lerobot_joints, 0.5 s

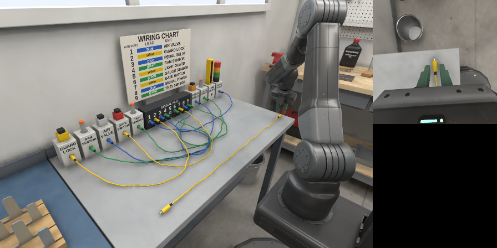R joints 47 40 90 -16 40 54, 351 -464 41, 0 -26 -97, -100 0 0, 21. Torso joints 420. Base. Camera 16 627 556, 59 -63 -51, -72 -69 1
{"j1.pos": 47.1, "j2.pos": 39.9, "j3.pos": 89.9, "j4.pos": -15.8, "j5.pos": 39.9, "j6.pos": 53.9, "grip.pos": 19, "t1.pos": 420.3, "forward.pos": 0.0, "left.pos": 0.0, "turn_left.pos": 0.0}

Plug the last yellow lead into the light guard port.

{"j1.pos": 47.0, "j2.pos": 41.1, "j3.pos": 90.7, "j4.pos": -16.5, "j5.pos": 37.9, "j6.pos": 54.9, "grip.pos": 19, "t1.pos": 420.3, "forward.pos": 0.2, "left.pos": 0.0, "turn_left.pos": 0.0}
